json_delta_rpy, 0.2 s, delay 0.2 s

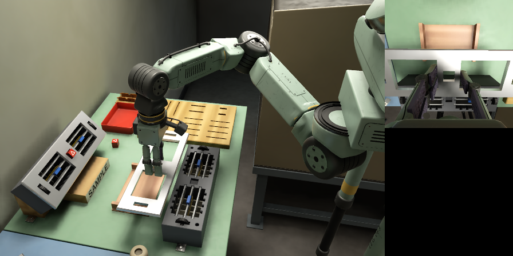R 665 56 100, 1 0 -100, 0 -100 0, 44. Base. Camera 428 666 706, 18 -78 -61, -98 -21 -2

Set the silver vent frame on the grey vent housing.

{"arm": {"position": {"x": -34.8, "y": 0.2, "z": -6.3}, "grip": 0.29}}
